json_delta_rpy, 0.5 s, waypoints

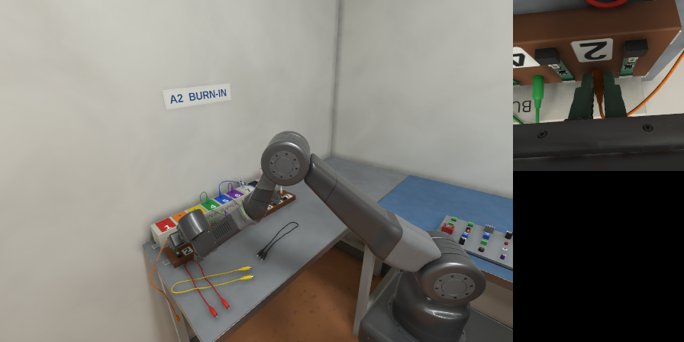R 738 361 845, 71 1 -71, -2 100 0, 10. Base. Camera 4 563 1406, 72 -57 -39, -64 -76 -7

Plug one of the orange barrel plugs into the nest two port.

{"arm": {"position": {"x": -0.8, "y": 0.3, "z": 1.6}, "rotation": {"roll": 0.1, "pitch": 0.0, "yaw": 0.0}, "grip": 0.00}}
